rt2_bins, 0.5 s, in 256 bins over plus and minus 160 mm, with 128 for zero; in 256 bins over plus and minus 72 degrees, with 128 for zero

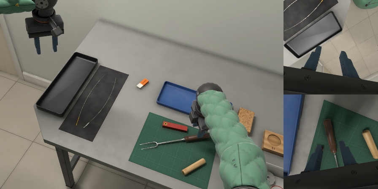R 702 -723 71, 2 -5 -100, -93 -37 0, 40. L 777 -142 282, -5 8 -100, -55 83 10, 44. Camera 55 -527 1018, 63 3 -78, 16 -98 9

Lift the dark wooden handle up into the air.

0 135 107 93 128 128 128 162 128 128 128 128 128 128 153
